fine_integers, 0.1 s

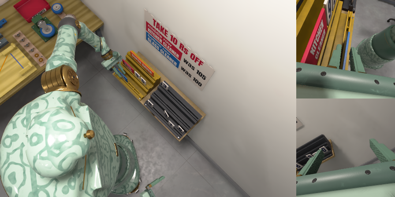R 326 -219 220, 90 32 -29, 28 -94 -18, 110. L 233 453 73, 38 -66 -65, -86 -50 1, 21. Base. Camera 250 -129 1373, 7 29 -95, 97 -23 0
32593,-21875,22035,-22951,-1770,-16477,11000,23290,45304,7347,21885,-12484,10048,2081,0,0,0

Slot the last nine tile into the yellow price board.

32610,-21882,22027,-22950,-1772,-16479,11000,23698,44817,9134,21890,-12484,10052,2081,-1,-22,1
